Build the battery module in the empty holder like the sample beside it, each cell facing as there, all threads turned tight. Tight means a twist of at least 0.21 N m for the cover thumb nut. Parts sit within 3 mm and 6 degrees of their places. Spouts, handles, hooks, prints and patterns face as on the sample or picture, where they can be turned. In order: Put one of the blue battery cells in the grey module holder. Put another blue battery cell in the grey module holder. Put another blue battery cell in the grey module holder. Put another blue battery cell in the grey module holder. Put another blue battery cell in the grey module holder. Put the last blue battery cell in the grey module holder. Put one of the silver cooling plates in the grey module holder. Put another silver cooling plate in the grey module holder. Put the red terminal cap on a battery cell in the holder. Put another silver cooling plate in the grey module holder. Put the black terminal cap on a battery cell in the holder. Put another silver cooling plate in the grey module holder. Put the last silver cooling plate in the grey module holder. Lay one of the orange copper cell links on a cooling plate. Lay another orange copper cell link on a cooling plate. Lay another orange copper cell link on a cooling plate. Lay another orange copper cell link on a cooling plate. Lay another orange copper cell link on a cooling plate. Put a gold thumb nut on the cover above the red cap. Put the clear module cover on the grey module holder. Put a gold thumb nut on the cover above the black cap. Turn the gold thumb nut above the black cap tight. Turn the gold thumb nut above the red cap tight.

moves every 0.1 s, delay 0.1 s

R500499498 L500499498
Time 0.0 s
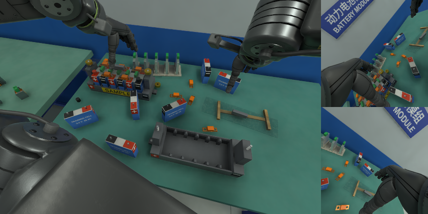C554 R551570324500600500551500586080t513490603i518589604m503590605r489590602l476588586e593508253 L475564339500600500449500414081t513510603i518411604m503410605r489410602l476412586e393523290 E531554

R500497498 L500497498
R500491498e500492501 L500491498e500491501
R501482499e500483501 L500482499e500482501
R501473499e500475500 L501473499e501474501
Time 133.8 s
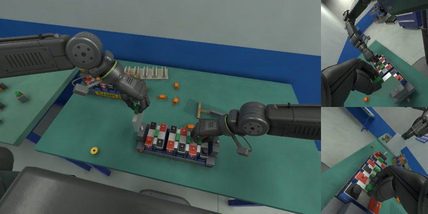C555 R537628301500600501403500525008t513528605i520548606m505549605r492536547l482535543e618550266 L483594313500600500402500521008t513471604i520451605m506451605r491465547l482465543e391547295 E512555

Rt500499500m500501500
R500499498t500498500i500502500m500502500
R500493498t500498500i500502500m500503500
R500487500t500495500i500507500m500506500r500499501l500500501 L501499498
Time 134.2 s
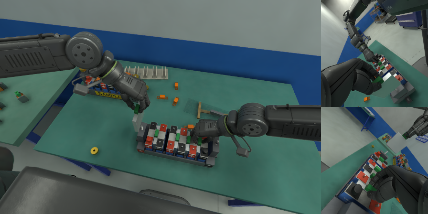C555 R537629301500600501403500525012t513526605i520550606m505551605r492536547l482535543e618551266 L483594313500600500402500521008t513471604i520451605m506451605r491465547l482465543e391547295 E512555

R498478506500501500500t500497500r500498503l501498502 L505499497
R496473514t500500499i500503500m500501500r500498505l500499504 L512500496
R493483528500502500500t500496500i499505500m500504500l500499503 L524502493
R491498540500503500500t500496500m500504500 L536505491
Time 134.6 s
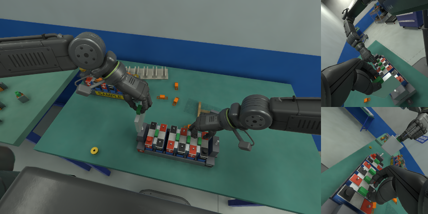C555 R536621304500600501403500526020t513523604i521556606m505555605r492534551l482533546e618548266 L485594312500600499402500521008t513471604i520451605m506451605r491465547l482465543e392547297 E512555

R488512550500505500500r500500502l500500503e474508534 L546507489
R487518556500505500500e472513535 L549511488
R486521558501505500500r500500502 L543518489501500499500
R486521558501505500500r500500502 L532525490
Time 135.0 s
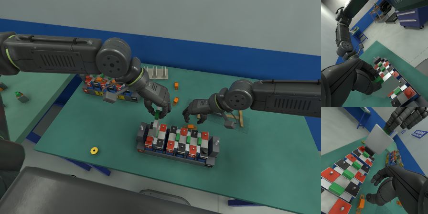C555 R532625321500600500405500531028t513519604i520560606m506560605r492534553l482533549e611550276 L500597309499600499402499521008t513471604i520451605m506451605r491465547l482465543e403546307 E512555

R486521557501506500500l501500501 L518525493
R485521558501506500500e462527528 L508520495
R485521558501506500500r500500501e458528526 L502512498e504504502
R485521558501505500500e454530523
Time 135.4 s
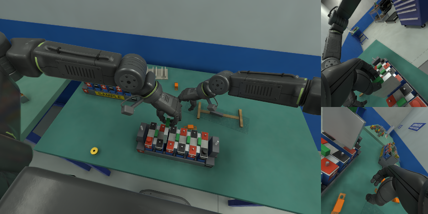C555 R527632342500600499407500537028t513519604i520560606m505560605r492534555l482533550e599558286 L507605307500600500402500521008t513471604i520451605m506451605r491465547l482465543e411549313 E512555

R487519555501505500500e451530520
R489519550501505500500e448529518
R492514538
R494510525
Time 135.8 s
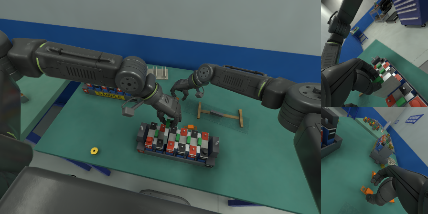C555 R522639361500600499409500542028t513519604i520560606m505560605r492534556l482533550e583568294 L507606307500600500402500521008t513471604i520451605m506451605r491465547l482465543e412549313 E512555

R497505512
hold
R501500500501501500500
hold
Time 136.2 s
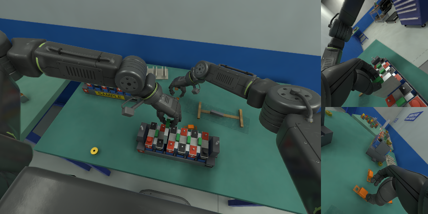C555 R521641366500600499410500543028t513519604i520560606m505560605r492534556l482533550e574572296 L507606307500600500402500521008t513471604i520451605m506451605r491465547l482465543e412549312 E512555

hold
L500499498499501499500
L500501498498502498500
L500505498
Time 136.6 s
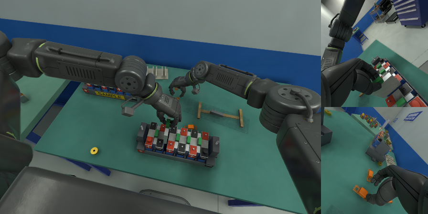C555 R521641366500600500410500543028t513519604i520560606m505560605r492534556l482533550e574572296 L507606307501600500402501522008t513471604i520451605m506451605r491465547l482465543e412549312 E512555

L500511498
L500521498
L501530498
L501537499
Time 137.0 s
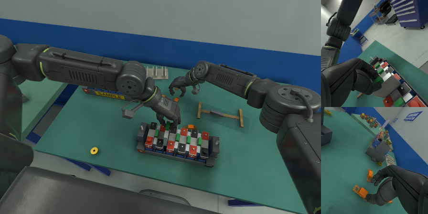C555 R521641366500600500410500543028t513519604i520560606m505560605r492534556l482533550e574572296 L507611307502600498403503523008t513471604i520451605m506451605r491465547l482465543e412552312 E512555

L500538499e508517503
L500533498
L500526498
L500518498
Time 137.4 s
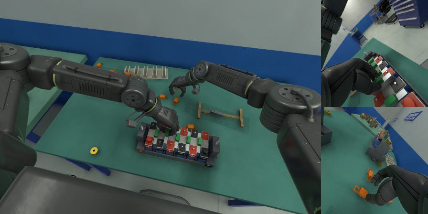C555 R521641366500600500410500543028t513519604i520560606m505560605r492534556l482533550e574572296 L507624306502600498403503523008t513471604i520451605m506451605r491465547l482465543e413557313 E512555

L500513499t501491497i500504498m499506497r500499500
L500508499t500497499i500501499m500502499
L501504498t500501500i500499500m500499500r500501500
Lt500501500i499499500m500498500r500501500
